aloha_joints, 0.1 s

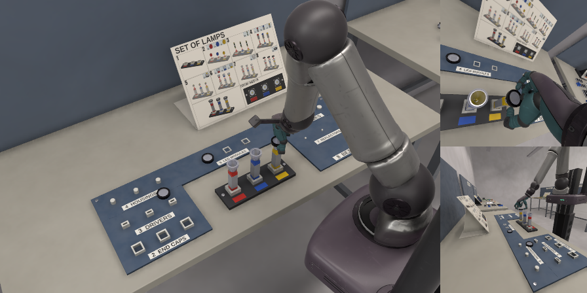R joints -22 36 -36 129 1 -12 35, 457 -107 121, 1 0 -100, 79 -61 1, 30, tips 16 16 107, 16 77 108, 6 44 69, -10 41 61, -22 39 55. Torso joints 806. Camera -89 574 962, 55 -46 -70, -67 -75 -3
[-0.388, 0.632, -0.623, 2.256, 0.022, -0.209, 0.607, 0.31, 0.016, 0.016, 0.107, 0.016, 0.077, 0.108, 0.006, 0.044, 0.069, -0.010, 0.041, 0.061, -0.022, 0.039, 0.055, 0.806]

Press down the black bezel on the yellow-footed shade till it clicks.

[-0.411, 0.596, -0.648, 2.262, 0.022, -0.178, 0.595, 0.31, 0.016, 0.016, 0.107, 0.016, 0.077, 0.108, 0.006, 0.044, 0.073, -0.010, 0.041, 0.063, -0.021, 0.039, 0.057, 0.806]
